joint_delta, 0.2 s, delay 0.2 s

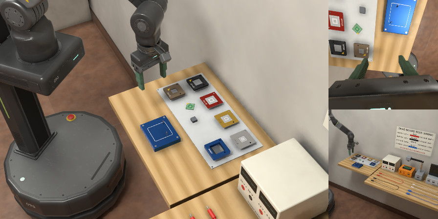R joints -3 39 91 -1 50 30, 540 -40 127, 0 -1 -100, -45 -89 1, 75. Torso joints 478. Camera 1037 -925 1054, -32 61 -72, 91 41 -5

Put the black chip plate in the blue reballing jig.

R401593385503523685500
